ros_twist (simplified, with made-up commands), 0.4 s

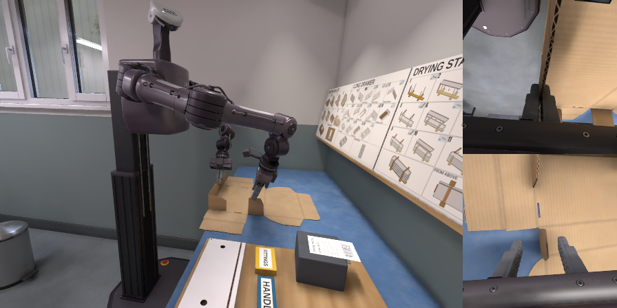R 461 -92 111, -32 23 -92, 1 97 24, 50. L 269 124 59, 1 -57 -82, 100 0 1, 3. Base. Camera 496 -876 437, -16 96 -22, 98 17 3

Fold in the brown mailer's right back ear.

right_twist: {linear: {x: 0.001, y: -0.005, z: 0.000}, angular: {x: 0.00, y: 0.03, z: 0.01}}
right_gripper: {position: 0.050}
left_twist: {linear: {x: -0.038, y: 0.002, z: -0.001}, angular: {x: 0.00, y: 0.00, z: 0.00}}
left_gripper: {position: 0.000}
cmd_vel: {linear: {x: 0.000, y: 0.000}, angular: {z: 0.000}}
